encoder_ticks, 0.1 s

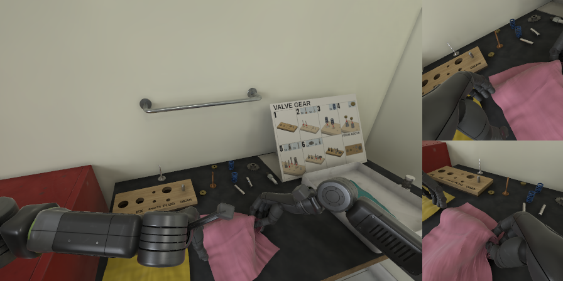R joints 65 35 -54 91 86 -62 16, 536 -51 33, -32 44 -84, 81 58 0, 0, tips 20 51 120, 21 65 125, 5 40 121, -12 49 122, -28 52 109. L joints 88 40 -85 130 43 -93 114, 461 93 52, 10 -26 -96, -93 -37 0, 64, tips 15 -7 124, 21 -86 125, 4 -87 126, -13 -87 122, -28 -89 109. Torso joints 193. Base. Head 9 20. Camera 164 14 503, 87 14 -48, 15 -99 -2
2793,2447,1436,3081,3024,1341,2234,0,20,51,120,21,65,125,5,40,121,-12,49,122,-28,52,109,3053,2507,1078,3524,2536,991,3346,64,15,-7,124,21,-86,125,4,-87,126,-13,-87,122,-28,-89,109,193,0,0,2048,2145,2277

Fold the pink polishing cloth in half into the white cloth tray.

2788,2439,1447,3053,3062,1332,2196,0,21,79,99,20,41,115,5,34,117,-12,49,122,-28,52,109,3072,2453,1069,3475,2564,947,3320,64,15,-7,124,21,-86,125,4,-87,126,-13,-87,122,-28,-89,109,193,0,0,2048,2145,2277
